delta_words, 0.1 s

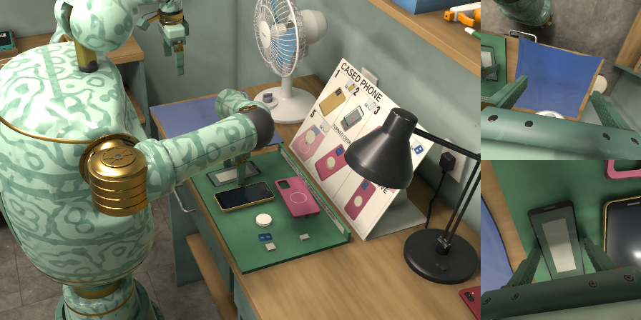R -15 1018 1302, 0 100 0, 43 0 -90, 77. L -185 807 1532, 0 100 0, -36 0 93, 110. Base. Camera 1045, 0 60 80, 100 0 0

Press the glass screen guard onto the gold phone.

R up 1 near 1 close 3 L right 0 B500500500
